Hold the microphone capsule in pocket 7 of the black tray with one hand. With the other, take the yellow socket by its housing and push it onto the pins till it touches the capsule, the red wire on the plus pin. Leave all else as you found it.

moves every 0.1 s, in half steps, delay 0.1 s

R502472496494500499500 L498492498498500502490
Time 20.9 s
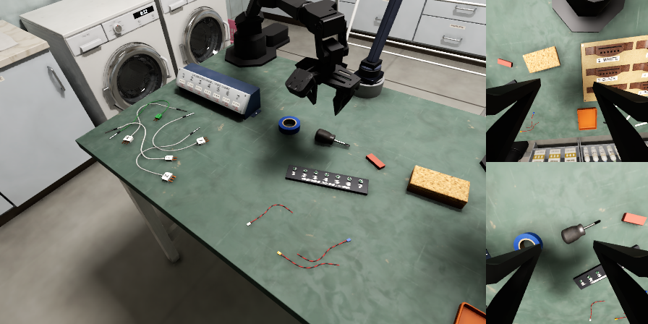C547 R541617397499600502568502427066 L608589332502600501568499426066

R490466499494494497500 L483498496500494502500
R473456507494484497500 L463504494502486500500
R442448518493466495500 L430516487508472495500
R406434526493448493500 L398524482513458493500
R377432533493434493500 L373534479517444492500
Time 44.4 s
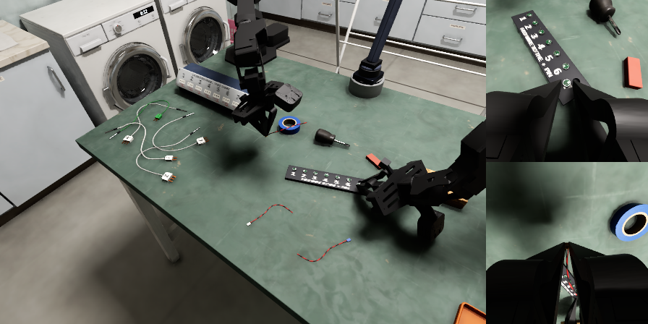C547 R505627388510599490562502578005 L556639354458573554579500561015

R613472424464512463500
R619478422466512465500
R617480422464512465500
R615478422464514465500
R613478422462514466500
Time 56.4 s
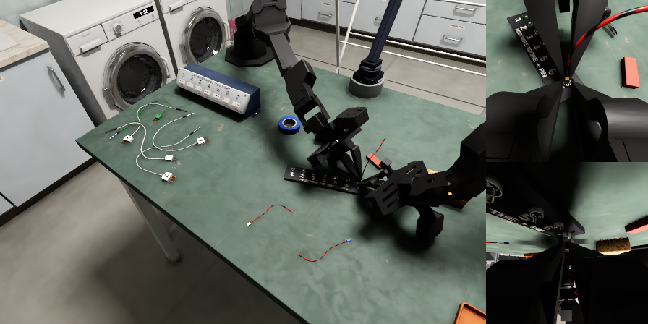C547 R558636355551562440571511570005 L556639355459572556580500559009

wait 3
R505458491
hold
hold
R503464492494500499500
R503472494
R501478494496500498500
R501484494
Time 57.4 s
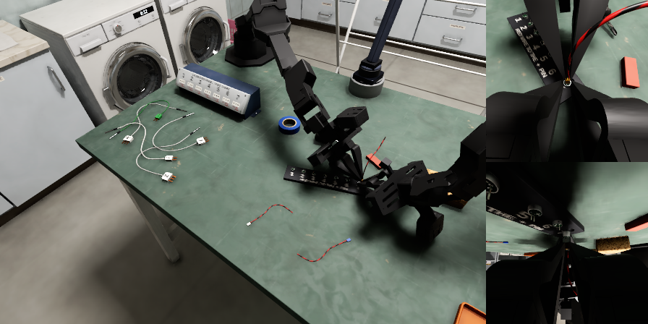C547 R559636355551561439571510570005 L556639355459572556580500559009

hold
hold
hold
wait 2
R501480492498504496500
R501480492499506492500
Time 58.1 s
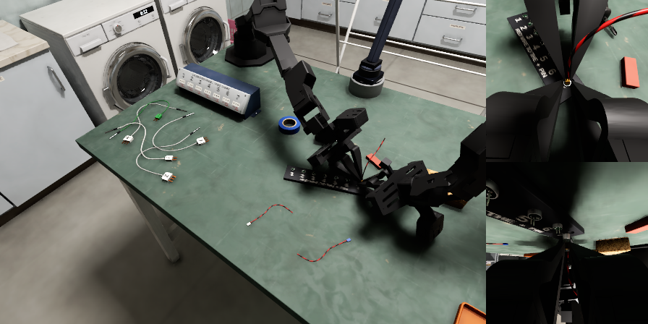C547 R559636355551561440571510570005 L556639355459572556580500559009

R501482492501506492500
R501482492498504496500
R501484492492496503500
R501484494485488512500
R503484494485488512500
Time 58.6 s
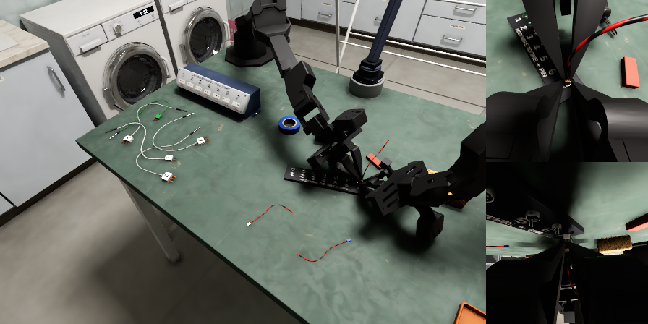C547 R559637355551561439572507569005 L556639355459572556580500559009

R501486494
R501488494496502498500
R502490496501506494500
hold
hold
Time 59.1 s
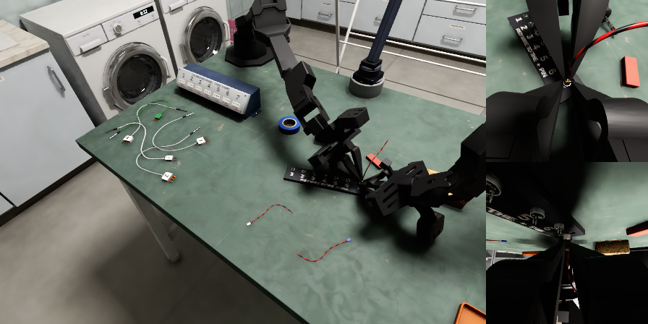C547 R559637355551560439569513571005 L556639354459572555580500560009

hold
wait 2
R502494498502502496500
R500498500504504496500
R500500500
R500502500
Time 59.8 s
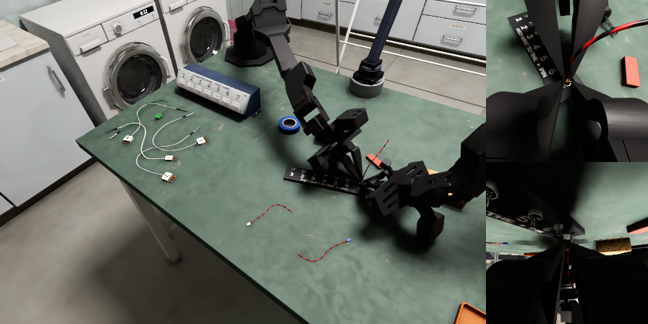C547 R559637355552560439571510570005 L556639354459572555580500560009

R500506502499496506500
R500508502495490511500
R500510502493488513500
R500512504497492508500
R498512504502498502500
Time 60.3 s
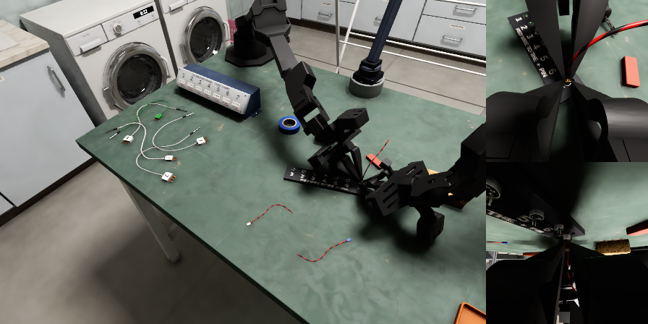C547 R559637355551561439569513571005 L556639354459572555580500560009

R498512504506504497500
hold
hold
hold
hold
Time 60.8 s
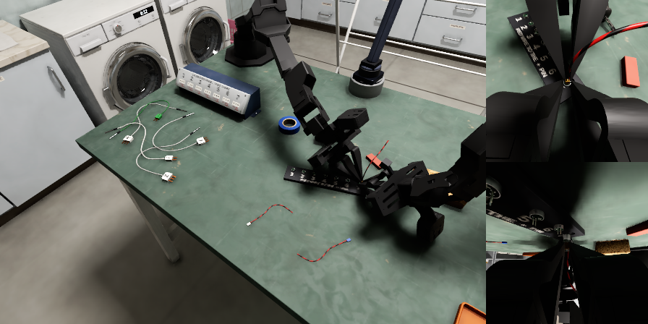C547 R559637355551561439569512571005 L556639354459572555580500560009

hold
R504506502
R506500501504502502500
R506502501509502505500
R506504501511504507500
R506506503513506505500
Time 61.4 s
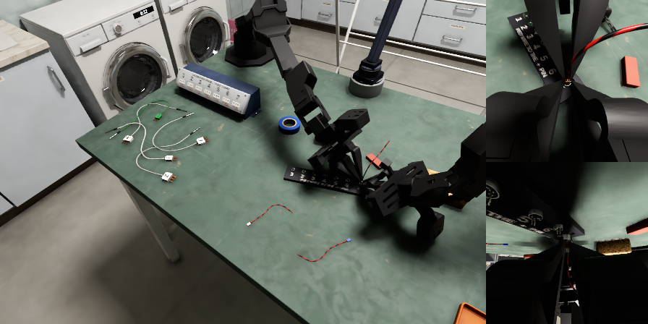C547 R559637355550563440571510570005 L556639354459572555580500560009

R507510505513506505500
R509512505507500507500
R509512507503494512500
R509514507
R509514507504498504500
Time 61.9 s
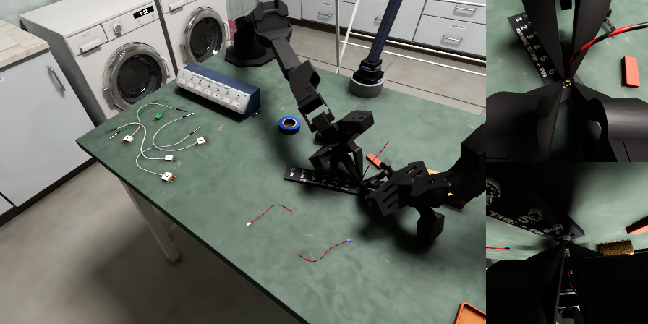C547 R558637355546568442572510569005 L556639354459572555580500560009

R509514507
hold
hold
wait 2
R504508504504502498500
R500502500504506496500
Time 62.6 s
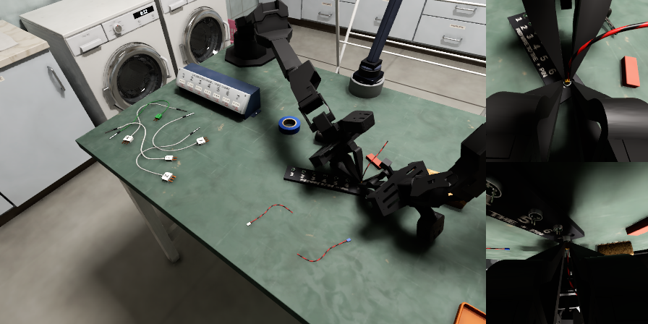C547 R558637355546568443572509568005 L556639354459572555580500560009

R498504500
R498508502504502500500
R498512502500496504500
R498516504497488510500
R499518506
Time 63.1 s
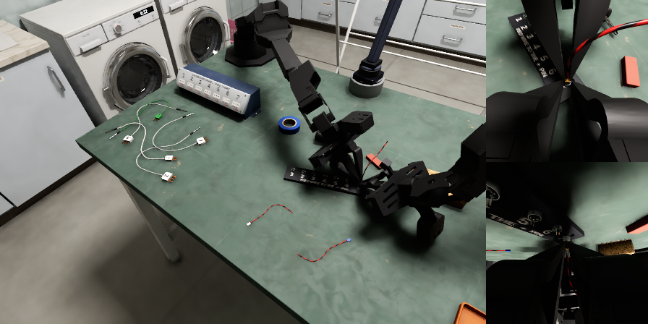C547 R558637355546568443572509568005 L556639354459572555580500560009

R497520506499492508500
R499520506504500502500
R497520506506504499500
hold
hold
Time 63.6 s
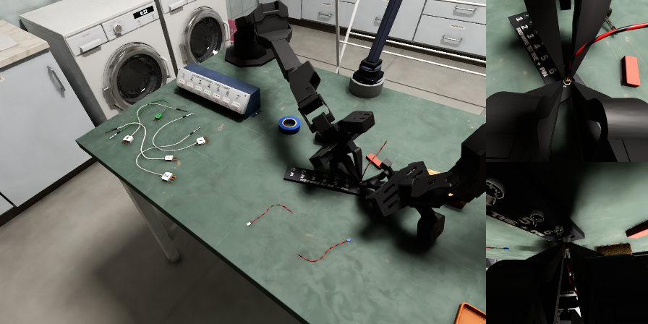C547 R558637355546568443571510569005 L556639354459572555580500560009

R497520506506502501500
hold
hold
R502486500498500500500 L492488499
R503456494492500499500 L492486497498500504506
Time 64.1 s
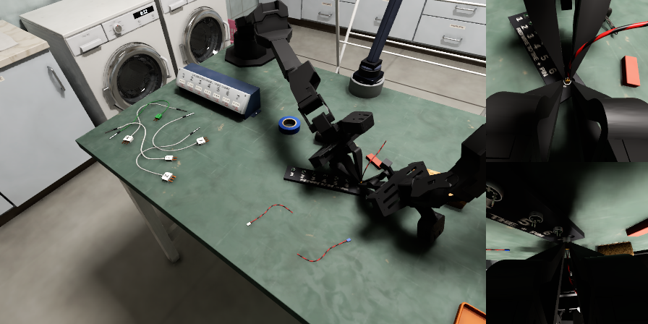C547 R558638355546568443572509569005 L556639354459572555580500560009

R505450491
hold
hold
R505450491492500497500
hold
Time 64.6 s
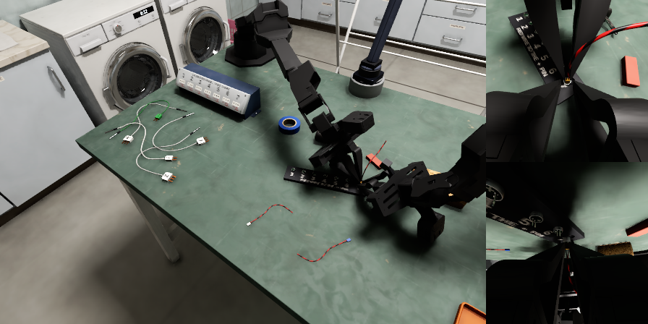C547 R558637355546568443572509569005 L556639354459572555580500560015

hold
L495486494
R505446491 L499484492500500504500
R505434489490500497500 L501478490
R507420487486500497500 L503474486500500504540
R509418491482500502500 L504466483498500504540
R514420495477498508500 L506460483498498504540
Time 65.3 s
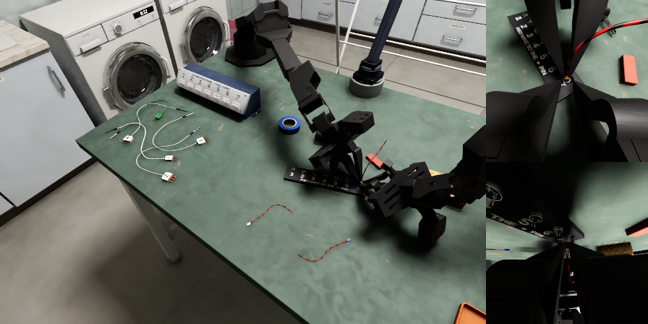C547 R558637355546568443572509569005 L557639354460572556581499559018

R516422498473498515500 L508460483498498504539
R520428500470498517500 L513466485499500506500
R520432502468500519500 L513474485
R518434500466500520500 L511478487
R514434499469500515500 L507480489
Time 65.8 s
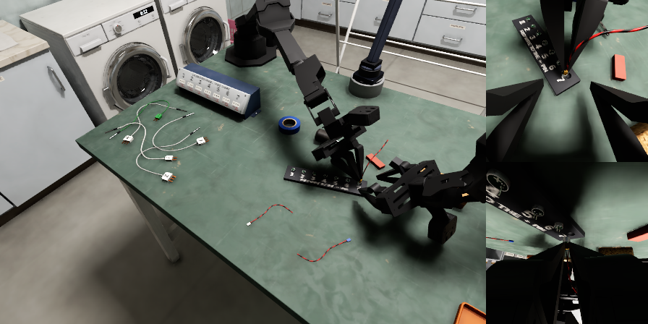C547 R558636356538567436570524567005 L559635351459572556581499559063

R510438497473500513500
R506456497483500508500 L500482496
R504474496488498503500
R504476496492498501500
R502478496
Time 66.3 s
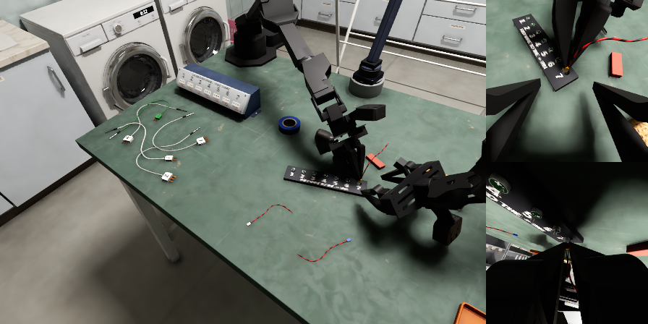C547 R559636357532563429567537564005 L561635350459572556581499559066

hold
hold
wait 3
R504472496496500496500
R506468495497500494500
R508464497497500492500
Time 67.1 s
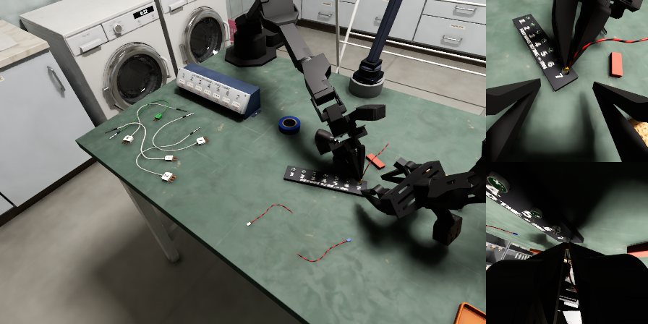C547 R560636357533563429567538564005 L561635351459572556581499559066

R510458497
R508456495495500494500
R507458493
R505462493
R505466493
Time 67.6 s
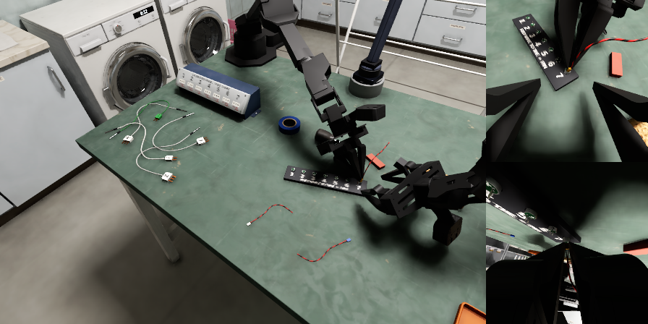C547 R560637357534563430568535565005 L561635351459572556581499559066

R505472493496500496500
R504478496
R504480496
hold
hold
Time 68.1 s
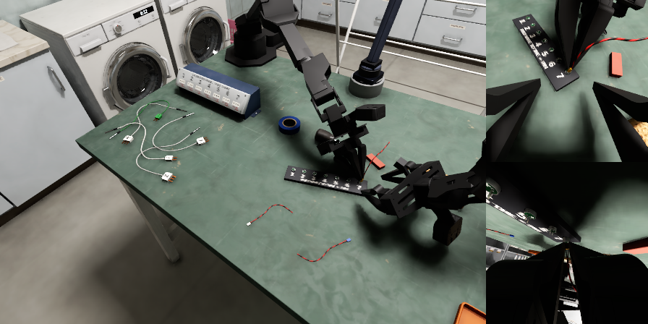C547 R560637357534563430568534565005 L561635351459572556581499559066

hold
R499476492498502496500
R497474488499502494500
R495474486507502489500
R494474484510500483500
R493476487514500479500
R493478487516500476500
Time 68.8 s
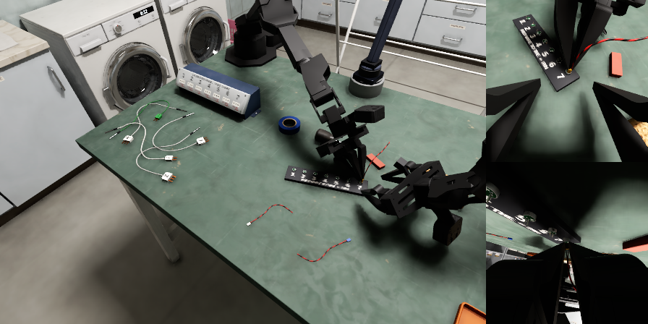C547 R560637357536565433569529566005 L561635351459572556581499559066

R493478487516502476500
R493476487512502479500
R495474488506502483500
hold
hold
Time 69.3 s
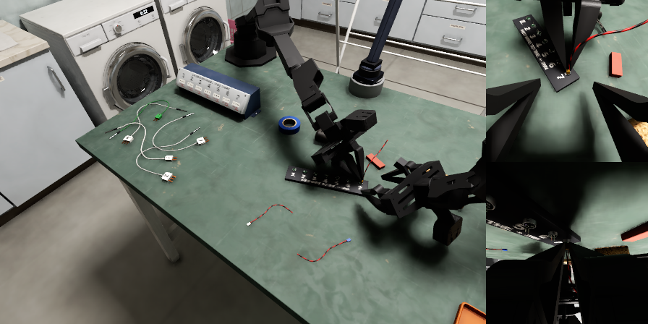C547 R559638356545568441572511568005 L561635351460572556581499559066

hold
hold
R501460490494500497517 L500468484
R503450490492500497500 L505448469
R503448490 L521418448
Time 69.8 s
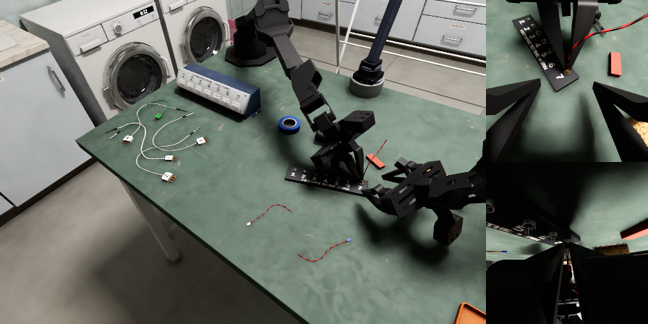C547 R559638356546568442572509568010 L561634350460572556581499559066

R501446488 L529396431
R499440490490502497500 L531396433
R493434493490502497528 L525412445
R486422501 L513438467
R479402510
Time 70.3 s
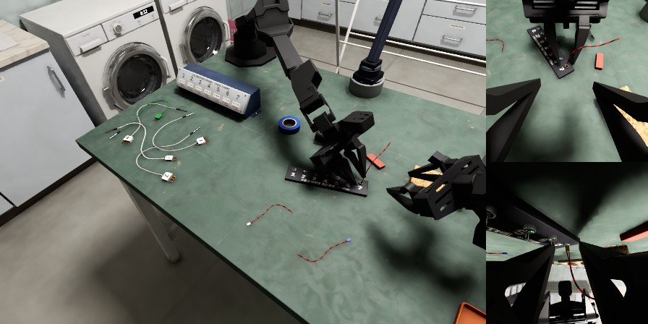C547 R559639357546568443573509568035 L568621340460572557581499559066

R462376524 L495470488
R449358535
R445360536490502497500
R453376529
R468404517
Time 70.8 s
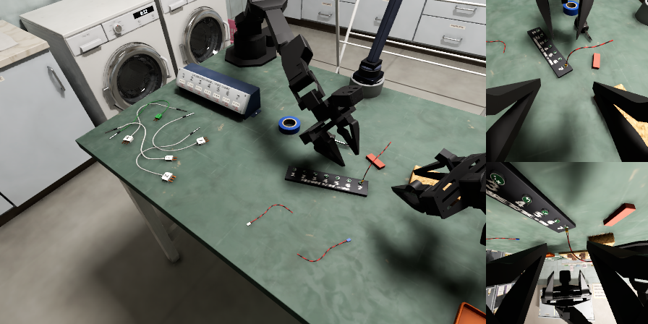C547 R553626364546568442572510568050 L569619340460572557581498558066

hold
hold
hold
hold
hold
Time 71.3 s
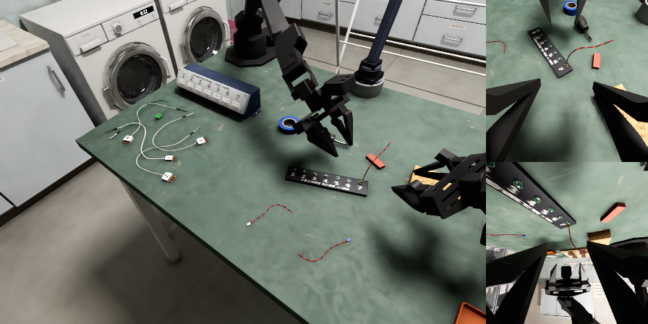C547 R550623367546568442573509568050 L569619340460572557581498558066

hold
hold
hold
hold
hold
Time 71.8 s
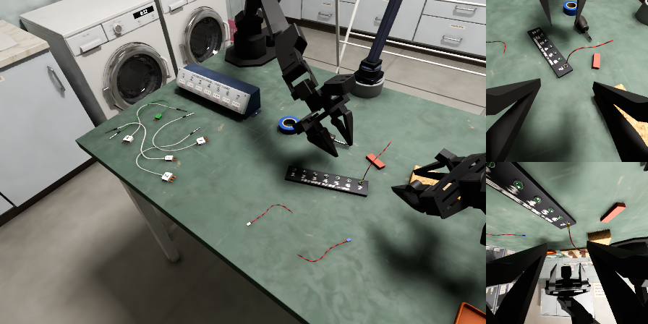C547 R550623367546568442573509568050 L569619340460572557581499558066

hold
hold
hold
hold
hold
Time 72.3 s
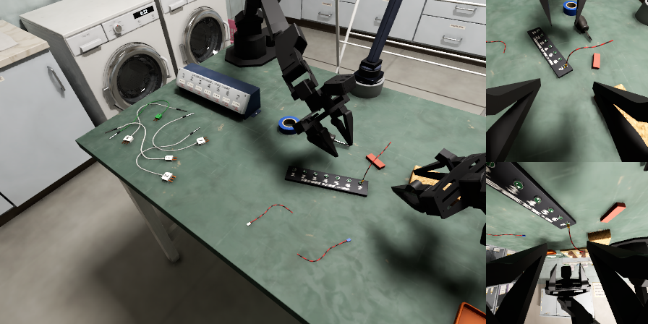C547 R550623367546568442573509568050 L569619340460572557581499558066

done
